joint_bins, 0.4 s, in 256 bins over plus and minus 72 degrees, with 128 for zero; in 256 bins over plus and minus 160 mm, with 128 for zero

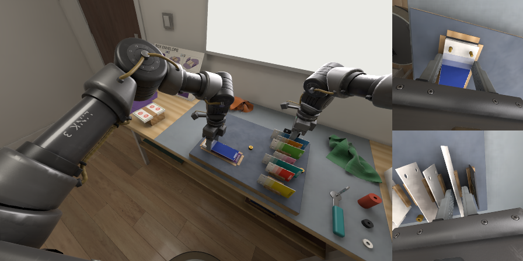R joints 105 24 -129 63 -67 27 -116, 649 -338 867, 0 0 -100, 91 -42 0, 18. L joints 105 -8 -125 70 -60 27 55, 582 7 850, 0 0 -100, 91 -42 0, 57. Torso joints 651. Base. Camera 132 12 1351, 71 11 -69, 15 -99 0

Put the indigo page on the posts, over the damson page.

127 128 128 128 129 128 128 41 127 128 128 127 128 128 128 124 128 128 128 128
